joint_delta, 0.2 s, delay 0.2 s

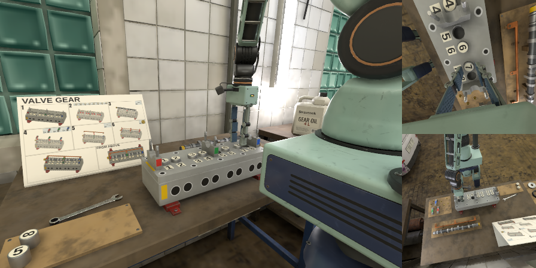R joints -7 29 -24 122 22 33 -122, 424 -94 956, 0 0 -100, 100 -1 0, 37. Torso joints 440. Base. Camera -89 393 1159, 81 -52 -27, -53 -85 2

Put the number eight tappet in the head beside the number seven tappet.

R417403479501412586572503
